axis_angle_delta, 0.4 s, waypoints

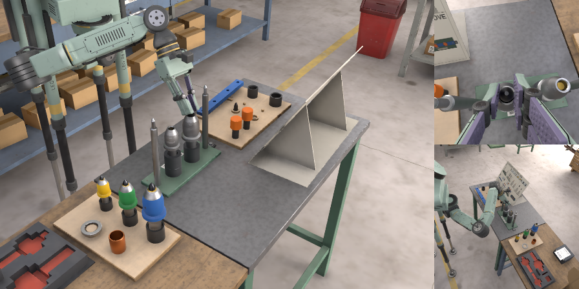R 704 56 990, 53 7 -84, 13 -99 0, 18. Base. Camera 1595 -533 1633, -64 49 -59, 60 80 2

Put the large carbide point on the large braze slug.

position: 0.0 0.0 -0.2; gripper: 2.9
base: -0.1 0.0 0.0
